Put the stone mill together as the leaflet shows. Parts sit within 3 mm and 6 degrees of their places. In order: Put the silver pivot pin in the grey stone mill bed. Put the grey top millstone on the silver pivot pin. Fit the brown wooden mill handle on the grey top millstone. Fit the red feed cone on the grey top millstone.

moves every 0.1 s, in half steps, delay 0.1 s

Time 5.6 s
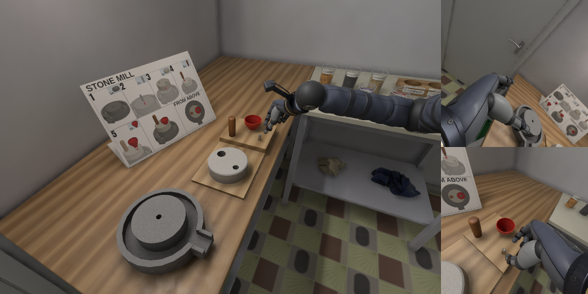C540 R532616406460592505513500599015t515526625i515568626m506543575r490540567l479539559e628587375 L463569252487530594598491517096t515512623i521394624m504394625r487393622l472396602e545611187

R486536501t501513496i502486496m500500497r500500497l500500498
R488528500t500501500i500499500m500501500r500500499l500500501e493502501
R490522501t499497501i499504501m500500501r500500501l500500501
R492520502
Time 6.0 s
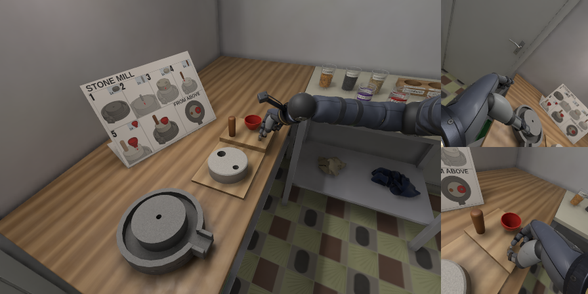C540 R529623407460592505513500599011t515529624i515565625m506544574r490540566l479539560e626588374 L463569252487530594598491517096t515512623i521394624m504394625r487393622l472396602e546611187

R496512500
hold
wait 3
Rt500506500i500495500
hold
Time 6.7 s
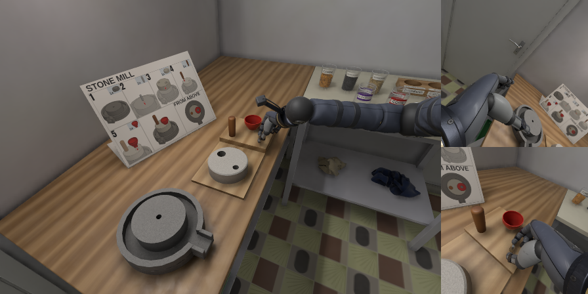C540 R529623407460592505513500599010t515529624i515565625m506543574r490540566l479539560e626589374 L463569252487530594598491517096t515512623i521394624m504394625r487393622l472396602e546611187

Rt500505500i500495500
Rt500505500i501495500
Rt500504500i501495500
Rt500504500
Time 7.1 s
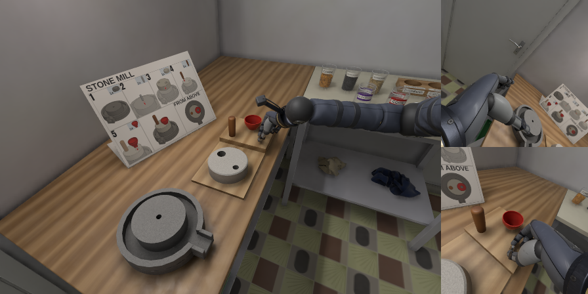C540 R529623407460592505513500599002t515535625i516559626m506543574r490540566l479539560e626589374 L463569252487530594598491517096t515512623i521394624m504394625r487393622l472396602e546611187

Rt500503499i500496499
Rt501507497i501492497m500500498r500500498l500500498
Rt501511496i502488495m500500497r500500497l501500497
Rm500500497r500500497
